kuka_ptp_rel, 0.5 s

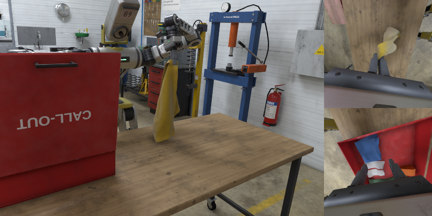R joints 99 76 -94 115 -86 94 -52, 377 -341 226, 0 0 -100, 100 1 0, 61. L joints 127 46 -91 110 110 -96 145, 400 161 418, 27 -5 -96, -94 18 -27, 5. Torso joints 448. Base. Camera 1470 -650 573, -78 55 -28, 56 83 5

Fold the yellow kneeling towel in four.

L: GRIP(0.0)
